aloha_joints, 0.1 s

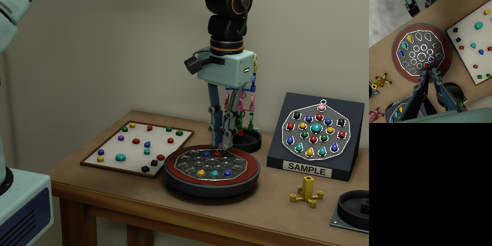R joints 14 46 -15 86 14 51 -15, 544 -229 75, -1 0 -100, 31 95 0, 13. Torso joints 411. Base. Camera -563 -524 575, 88 30 -38, 33 -94 2
[0.246, 0.796, -0.258, 1.502, 0.238, 0.882, -0.263, 0.09, 0.411, 0.000, 0.000, 0.000]

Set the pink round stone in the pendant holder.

[0.247, 0.806, -0.255, 1.506, 0.241, 0.868, -0.263, 0.07, 0.411, 0.000, 0.000, 0.000]
